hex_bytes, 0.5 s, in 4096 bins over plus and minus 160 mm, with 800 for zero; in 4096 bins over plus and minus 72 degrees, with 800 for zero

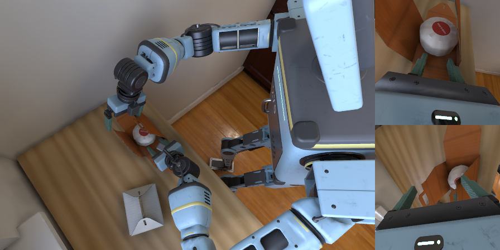R -151 675 320, -22 95 -22, 71 31 63, 110. L -41 802 275, -54 60 60, 74 0 67, 50. Base. Camera 819, 10 90 42, 99 -11 0

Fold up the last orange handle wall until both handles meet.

7FF95F8006568047FE0008008008008008008008C2800800800
